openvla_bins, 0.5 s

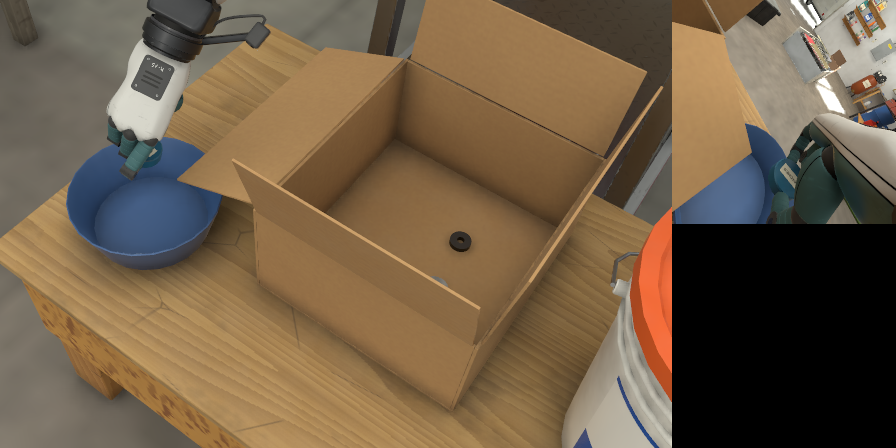R -228 -81 927, -35 49 80, -28 76 -58, 21, tips 16 22 107, 17 71 108, 6 45 62, -10 43 56. Camera 1197, 5 -60 -80

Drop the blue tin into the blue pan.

96 168 179 132 104 105 16 128 128 128 128 128 128 128 128 128 128 128 128
